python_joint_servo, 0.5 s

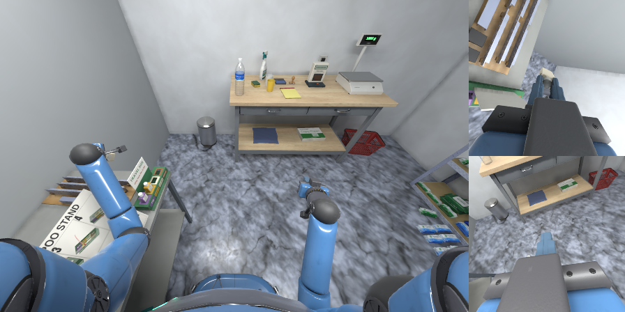R joints 12 -12 140 0 -71 0, 495 -305 1030, 83 -18 -53, -21 -98 0, 0. L joints 36 27 108 -6 -87 73, 567 591 1090, 55 52 -66, 70 15 70, 18. Torso joints 676. Base. Camera 110 1 1601, 68 1 -74, 1 -100 0
right.servo_j([0.211, -0.201, 2.451, -0.001, -1.233, 0.004])
right.gripper.move(0.000)
left.servo_j([0.621, 0.479, 1.893, -0.099, -1.524, 1.282])
left.gripper.move(0.018)
torso.move(0.676)
base.move(0.000, 0.000, 0.000)

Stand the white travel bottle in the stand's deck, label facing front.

right.servo_j([0.215, -0.202, 2.450, 0.003, -1.232, 0.001])
left.servo_j([0.488, 0.666, 1.560, -0.146, -1.567, 1.321])
left.gripper.move(0.014)
